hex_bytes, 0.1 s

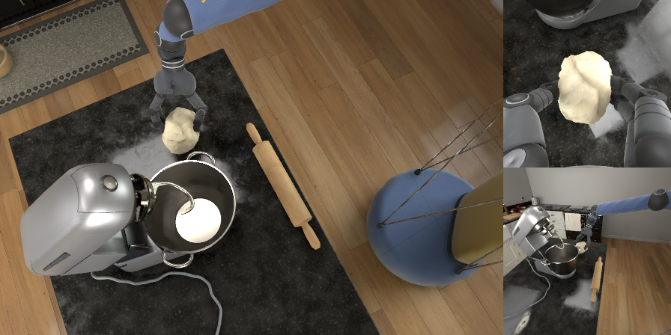R -248 1097 536, -6 86 -51, -100 -2 8, 70, tips 0 -51 177, 15 42 178, -15 42 178. Camera 1186, -3 94 34, 100 4 0

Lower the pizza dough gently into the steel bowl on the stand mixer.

8EB83B7967E484B7B0A7380080C7FA8007ED7FB800800800
